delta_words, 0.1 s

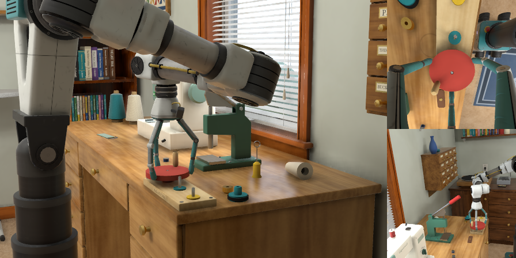R -74 345 1400, 0 100 0, -100 0 3, 113, tips 0 -62 199, 55 32 200, -54 32 200. Base. Camera 395, 0 16 99, 100 1 0

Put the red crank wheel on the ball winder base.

R down 6 away 1 tipaway 0 close 15t500524499i465481497m534482497 B500500500
